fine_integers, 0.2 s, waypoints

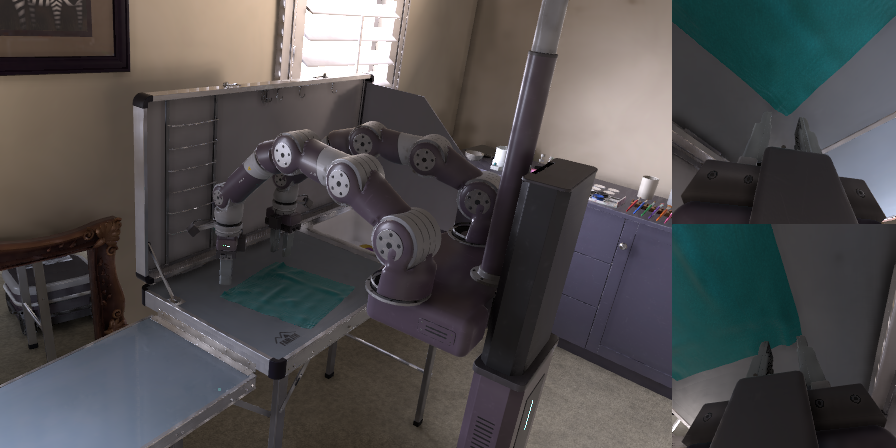R 589 -98 846, 0 0 -100, 100 -1 0, 34. L 577 135 848, 0 0 -100, -66 76 0, 34. Base. Camera -388 1137 1580, 50 -78 -37, -81 -58 11
58926,-9788,84634,22282,22116,15,3396,57748,13458,84827,10976,-29403,54,3361,0,0,0

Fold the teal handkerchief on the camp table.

58363,-10079,85921,22297,22127,-19,3396,57274,13462,86213,12997,-28557,51,3361,7,-1,0
